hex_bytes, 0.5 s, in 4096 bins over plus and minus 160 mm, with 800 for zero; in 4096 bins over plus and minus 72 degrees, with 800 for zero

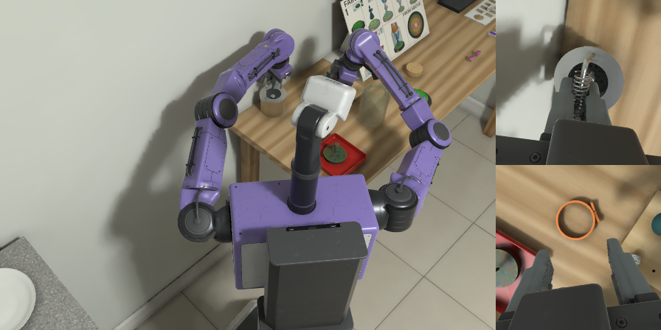R 267 1169 1299, -33 94 4, 10 -1 100, 60. L 79 1179 1358, -3 96 29, 68 24 -69, 14. Base. Camera 1302, 0 76 65, 100 0 0

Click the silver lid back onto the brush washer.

8008008008008008005C881E7E57817FC7FA801FF8800800800
